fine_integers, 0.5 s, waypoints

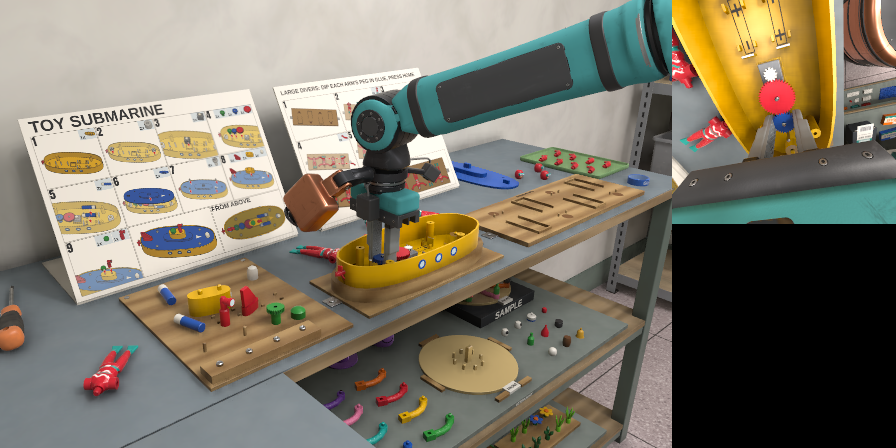R 672 -37 40, 0 1 -100, -95 32 0, 25. Base. Camera 255 755 460, 50 -78 -38, -84 -54 -1
67174,-3652,3951,-18343,25444,74,2472,0,0,0

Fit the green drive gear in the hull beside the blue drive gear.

67221,-3639,4334,-18224,25521,82,3972,5,-36,4
